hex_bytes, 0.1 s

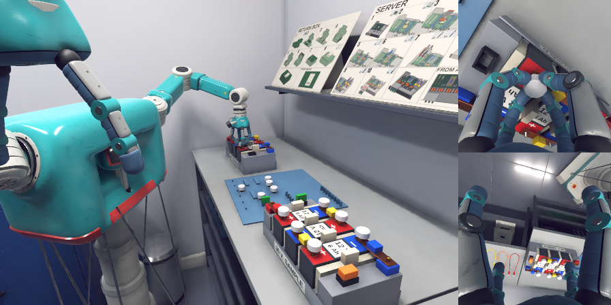R -150 66 207, -1 100 0, 27 0 96, 126, tips 0 -73 123, 72 0 123, 0 72 123, -72 0 123. L 33 352 1156, 0 100 1, -99 0 -17, 19, tips 0 16 123, 15 0 122, 0 -17 122, -18 0 123. Base. Camera 1341, -2 32 95, 100 7 0

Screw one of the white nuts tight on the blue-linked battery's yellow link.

8008008008008008000008008008008008008008008008008008008007F97FF801802804955F7480081A82082680082D7FA7DA82D7D980082D800800800
